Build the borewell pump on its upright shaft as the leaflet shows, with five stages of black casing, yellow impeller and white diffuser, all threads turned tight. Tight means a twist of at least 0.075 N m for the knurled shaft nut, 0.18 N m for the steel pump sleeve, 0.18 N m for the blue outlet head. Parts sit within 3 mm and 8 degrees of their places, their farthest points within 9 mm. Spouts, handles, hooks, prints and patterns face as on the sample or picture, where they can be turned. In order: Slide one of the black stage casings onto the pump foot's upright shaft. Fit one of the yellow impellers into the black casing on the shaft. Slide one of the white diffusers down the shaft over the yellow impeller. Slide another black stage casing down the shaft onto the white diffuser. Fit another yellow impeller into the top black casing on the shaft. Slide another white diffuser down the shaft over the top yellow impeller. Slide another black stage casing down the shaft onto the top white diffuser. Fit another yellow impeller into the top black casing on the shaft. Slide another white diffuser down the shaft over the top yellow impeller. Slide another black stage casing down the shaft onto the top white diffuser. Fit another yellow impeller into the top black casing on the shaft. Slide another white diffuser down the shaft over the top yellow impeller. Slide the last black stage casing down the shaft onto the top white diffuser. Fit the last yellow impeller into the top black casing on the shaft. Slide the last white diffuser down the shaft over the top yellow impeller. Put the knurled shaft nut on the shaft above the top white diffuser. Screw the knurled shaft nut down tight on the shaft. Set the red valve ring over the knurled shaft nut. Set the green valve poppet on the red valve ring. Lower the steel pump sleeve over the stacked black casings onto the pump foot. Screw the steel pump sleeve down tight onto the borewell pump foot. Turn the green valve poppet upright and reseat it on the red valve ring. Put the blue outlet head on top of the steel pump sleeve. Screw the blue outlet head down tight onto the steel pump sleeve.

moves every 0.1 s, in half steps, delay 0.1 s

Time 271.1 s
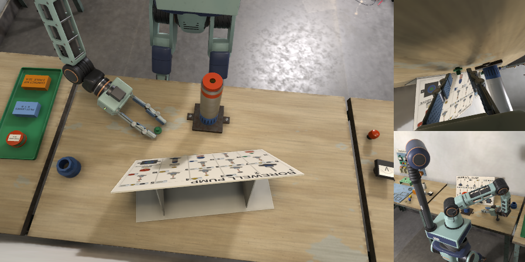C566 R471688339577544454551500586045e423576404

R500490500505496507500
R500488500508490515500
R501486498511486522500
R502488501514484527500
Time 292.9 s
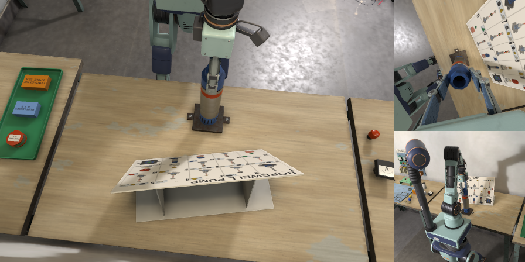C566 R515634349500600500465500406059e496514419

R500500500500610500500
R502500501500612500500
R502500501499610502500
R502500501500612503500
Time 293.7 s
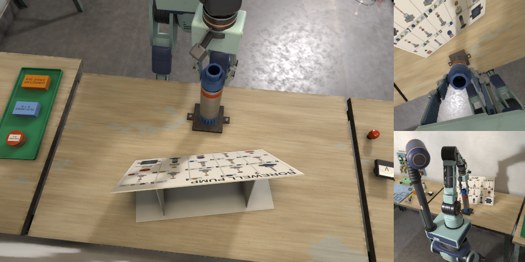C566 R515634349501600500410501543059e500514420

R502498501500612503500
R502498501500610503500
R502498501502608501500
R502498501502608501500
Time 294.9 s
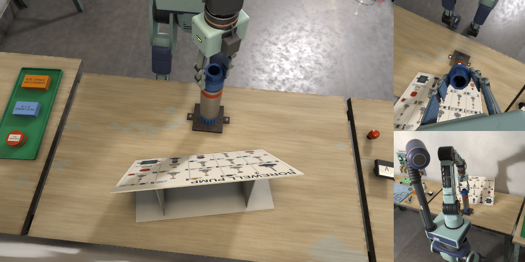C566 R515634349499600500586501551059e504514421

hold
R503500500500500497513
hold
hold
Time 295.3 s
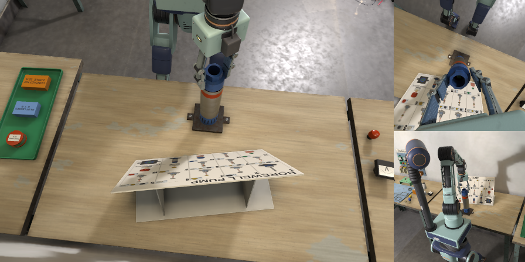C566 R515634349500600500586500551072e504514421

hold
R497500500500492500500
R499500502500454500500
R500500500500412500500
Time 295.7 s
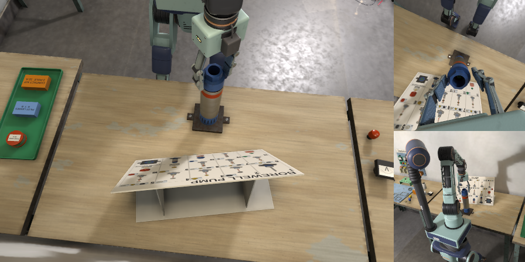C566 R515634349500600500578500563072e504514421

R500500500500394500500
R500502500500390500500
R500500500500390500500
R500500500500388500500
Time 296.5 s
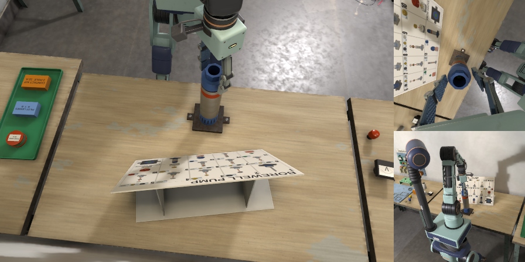C566 R515634349500600500432500573072e501514420

R500500500500388500500e484500497
R500500500500390500500
R499500502501390498500
R500500500501388498500
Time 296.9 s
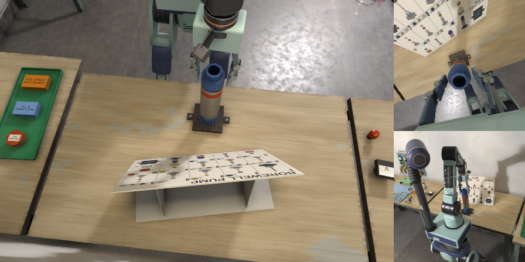C566 R515634349500600500400500498072e498514420

R498500499500390500500
R500500500498388499500
R502500501498390499500
R500500500500390500500
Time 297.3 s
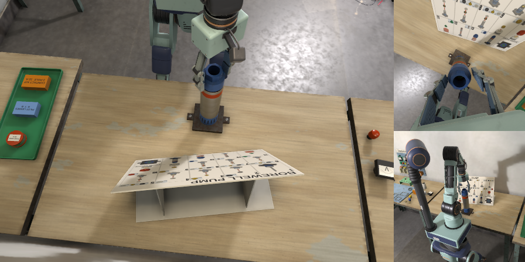C566 R515634349500600500433500425072e496514420

R500500500500390500500
R498500499500390500500
R499500502500390500500
R500500500500388500500
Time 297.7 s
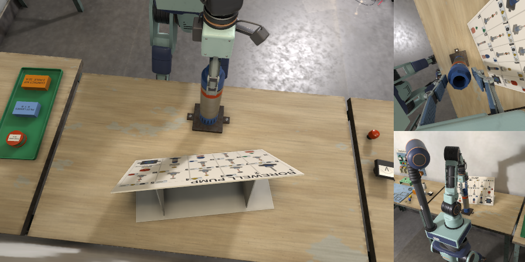C566 R515634349500600500510500401072e495514419

R500500500501388498500
R500500500501390498500
R500502500500388500500
R500500500500396500500
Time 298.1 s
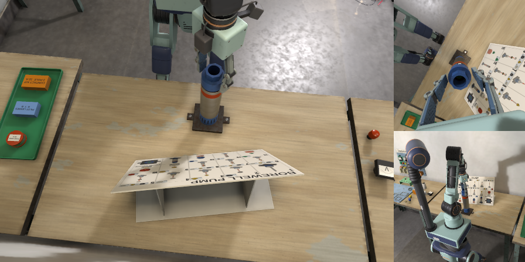C566 R515634349500600500580500441072e492515418

R500500500500436500500
R498500499500478500500
R500500500
hold
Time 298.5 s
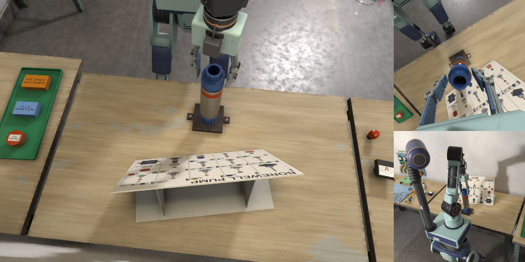C566 R515634349500600500594500467072e491515418

R500500500500502500483
hold
hold
hold
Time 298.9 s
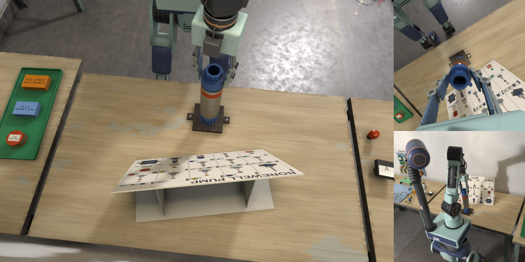C566 R515634349500600500594500466058e491515418

R499500502500508500500
R499500502500546500500
R499500502500588500496
R499500502500606500500
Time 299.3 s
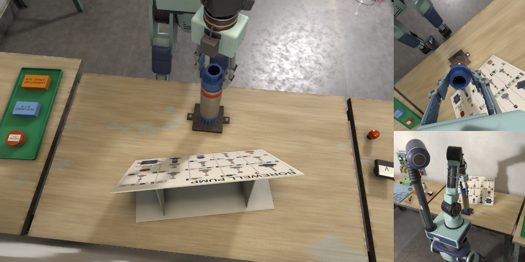C566 R515634349500600500578500437058e492515418

R499500502499612502500
R499500502499612502500
R499500502500612500500
R499500502500610500500
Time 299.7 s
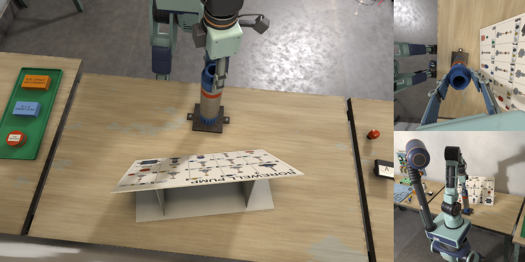C566 R515634349500600500506500400058e495514419

R499500502500610500500
R499500502502612501500
R499500502502612501500
R499500502502610501500
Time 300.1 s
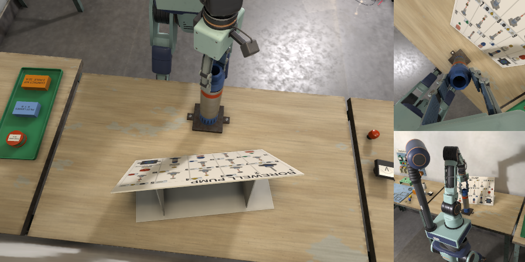C566 R515634349500600500431500428058e497514419

R499500502500612500500
R499500502500610500500
R499500502502610501500
R499500502502612501500
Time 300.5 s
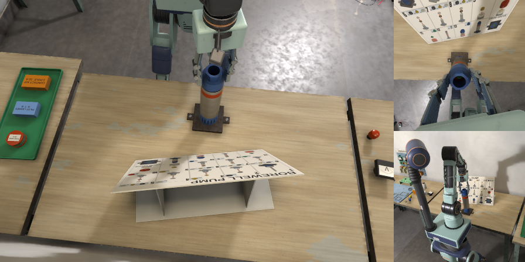C566 R515634349500600500400500504058e499514420

R499500502502610501500
R499500502500608500500
R499500502500612503500
R502500501502612501500
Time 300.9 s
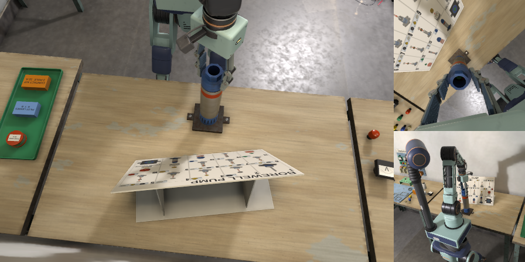C566 R515634349500600500435501576058e501514420

R502500501502612501500
R500500500502608501500
R500500500502610501500
R500500500502610501500
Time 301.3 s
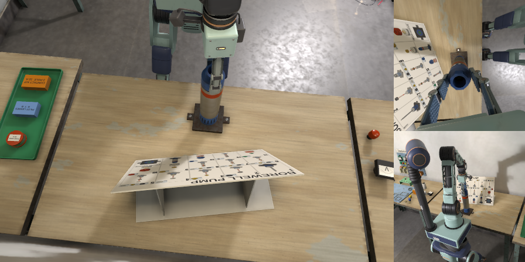C566 R515634349500600499512501599058e502514421

R500500500502612501500
R500500500502612501500
R500500500503604500500
R500500500501562498500
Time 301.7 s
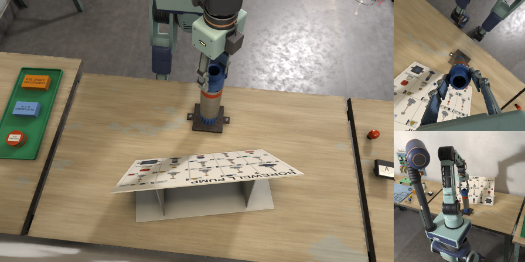C566 R515634349500600500581501559058e504514421

R500500500501522498500
hold
hold
R500500500501500498514
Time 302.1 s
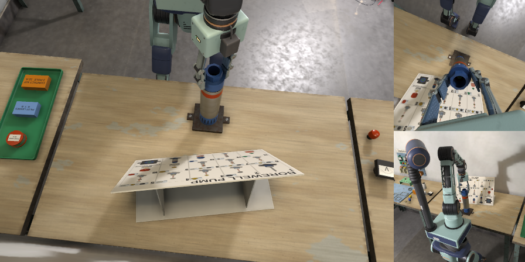C566 R515634349500600500586501551058e504514421

hold
hold
hold
R500500500500492500500
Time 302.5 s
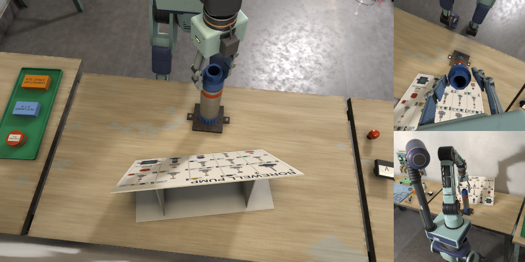C566 R515634349500600500586500551073e504514420

R500500500500454500500
R500500500500412500500
R500500500500394500500
R500500500500390500500
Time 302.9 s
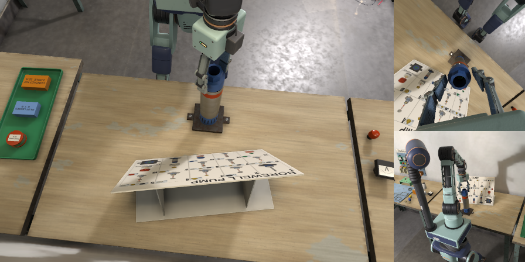C566 R515634349500600500548500588072e503514420

R500500500500388500500
R500500500500388500500
R500500500501388498500
R500500500501390498500
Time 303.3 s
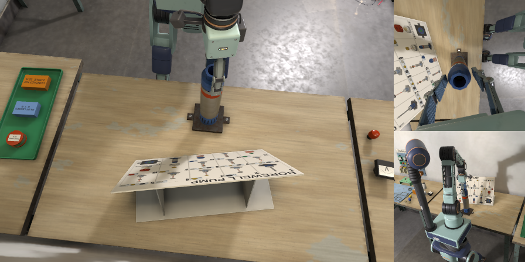C566 R515634349500600500467500594072e502514420

R500500500500388500500
R499500502500390500500e484500500
R499500502501390498500
R498500499501388498500
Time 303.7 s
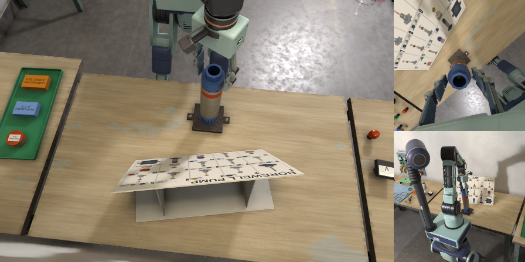C566 R515634349500600500408500539072e499514420

R501500498498390499500
R502500501498390499500
R499500502500390500500
R500500500500390500500
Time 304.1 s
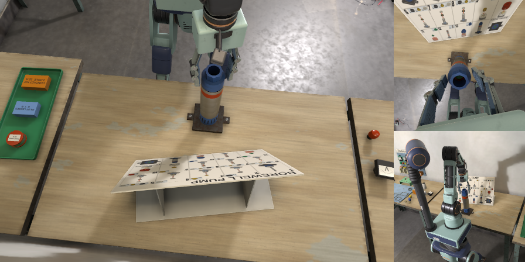C566 R515634349500600500409500458073e497514420

R500500500500392500500
R500500500500388500500
R500500500500388500500
R500500500500390500500
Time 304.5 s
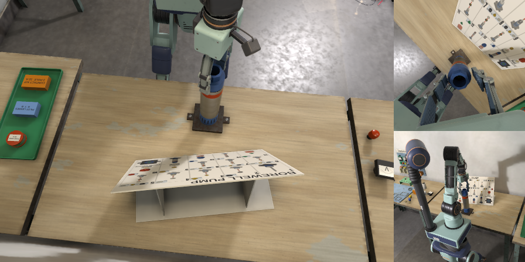C566 R515634349500600500470500405072e496514419

R500500500500390500500
R500500500500388500500
R500500500500390500500
R500500500501388498500
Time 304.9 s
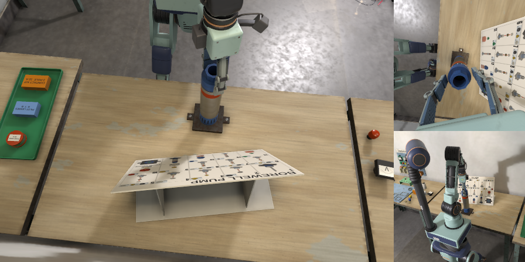C566 R515634349500600500549500413072e493514419

R500500500501388498500
R498500499500396500500
R500500500500438500500
R500500500500476500500
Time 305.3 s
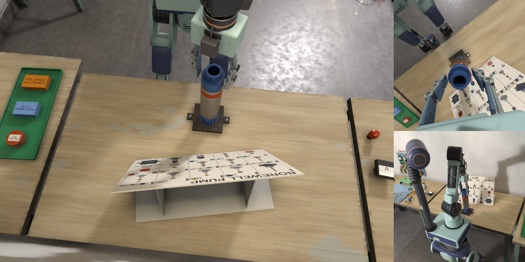C566 R515634349500600500594500465072e491515418

R500500500
hold
R500500500500502500483
hold
hold
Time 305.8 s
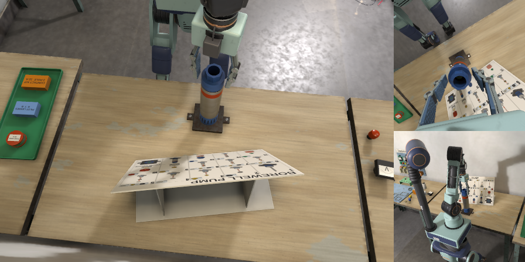C566 R515634349500600500594500466069e491515418

hold
R499500502500508500500
R499500502500546500500
R499500502500588500495
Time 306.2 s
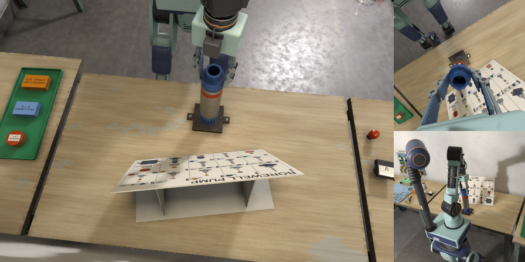C566 R515634349500600500592500460059e492515418

R499500502500606500500
R499500502500612500500
R499500502499612502500
R499500502500610503500
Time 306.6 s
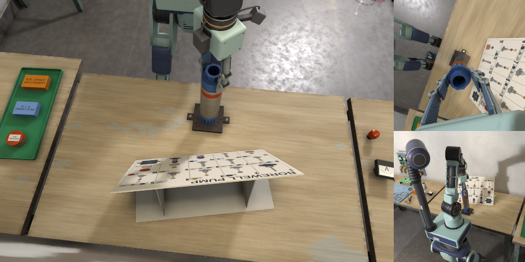C566 R515634349501600500536500407059e494514419

R499500502502612501500
R499500502500612500500
R499500502500612500500
R499500502500610500500
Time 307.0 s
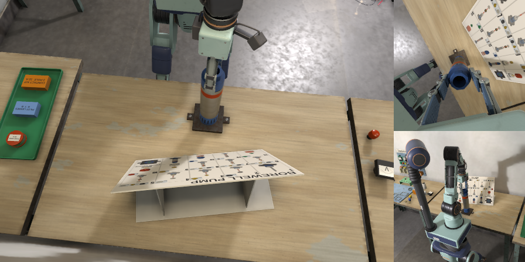C566 R515634349500600500455500411059e497514419

R499500502502610501500
R499500502502610501500
R499500502500610500500
R499500502500608500500
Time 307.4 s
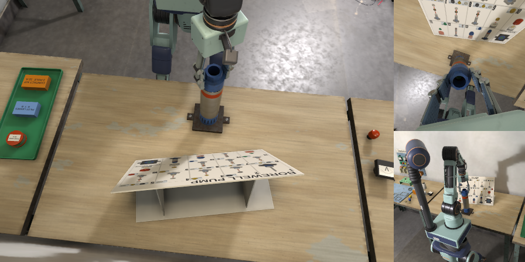C566 R515634349500600500404500473059e499514420

R499500502502610501500
R500500500502610501500
R500500500502612501500
R500500500502612501500
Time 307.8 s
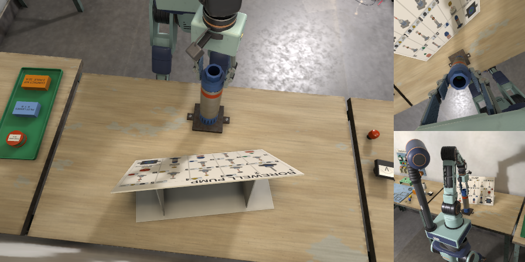C566 R515635349501600500415501553059e500514420

R500500500502608501500
R500500500502610501500
R500500500502610501500
R500500500502612501500
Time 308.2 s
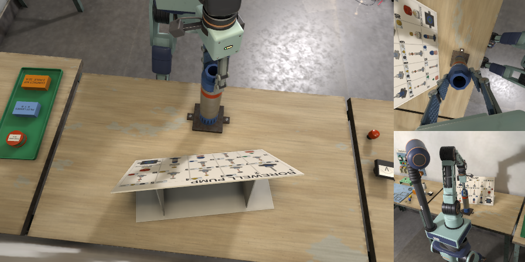C566 R515635349501600499482501598059e502514420

R500500500502610501500
R500500500502610501500
R500500500503610500500
R500500500501604498500
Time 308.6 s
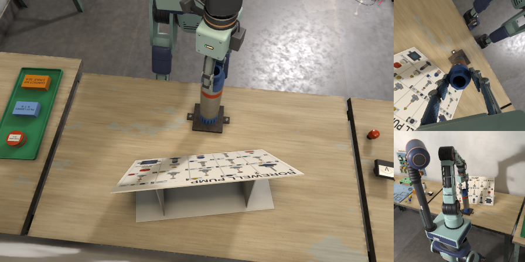C566 R515635349499600500560501580059e504514420

R500500500501566498500
hold
hold
hold
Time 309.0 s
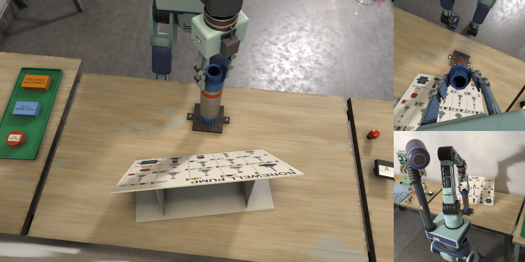C566 R515635349499600500586501551059e504514420

R500500500501500498514
hold
hold
hold
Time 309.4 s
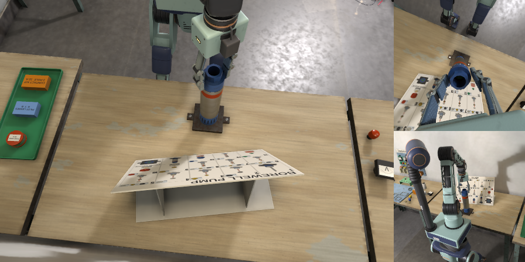C566 R515635349500600500586500551073e504514420

hold
hold
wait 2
R500500500500454500500
R500500500500408500500
